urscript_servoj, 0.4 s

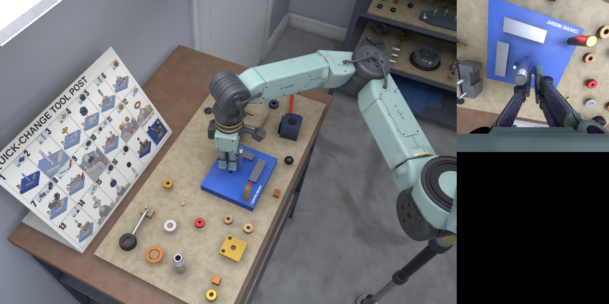R joints 50 102 -77 105 -74 98 -140, 694 37 81, -1 1 -100, -31 95 1, 6. Torso joints 584. Base. Camera 421 551 906, 28 -53 -80, -87 -48 1
servoj([0.8733, 1.7773, -1.3521, 1.8378, -1.2980, 1.7186, -2.4481])
rq_move(241)
set_torso([0.584])
set_base([0.000, 0.000, 0.0000])

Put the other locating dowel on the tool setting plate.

servoj([0.8776, 1.7768, -1.3535, 1.8504, -1.3091, 1.7107, -2.4412])
rq_move(254)
set_base([0.000, 0.000, -0.0001])
